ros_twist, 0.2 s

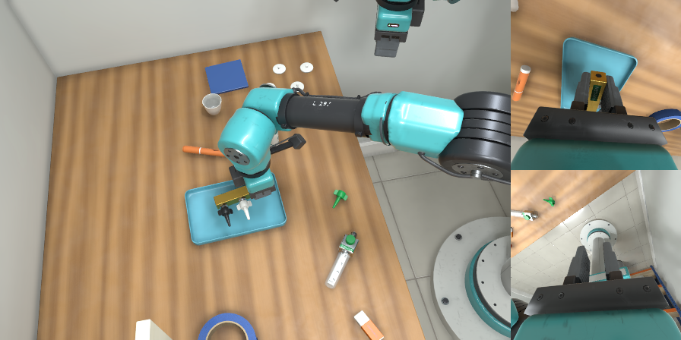R 556 -182 1028, 0 0 -100, -20 -98 0, 25. L 809 -24 794, -6 -4 -100, -29 96 -2, 22. Camera 755 466 1672, 6 -52 -85, -100 1 -8

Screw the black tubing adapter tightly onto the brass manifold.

right_twist: {linear: {x: -0.001, y: 0.000, z: 0.000}, angular: {x: 0.00, y: 0.00, z: 0.00}}
right_gripper: {position: 0.025}
left_twist: {linear: {x: 0.017, y: -0.013, z: -0.046}, angular: {x: 0.15, y: -0.19, z: -0.31}}
left_gripper: {position: 0.001}
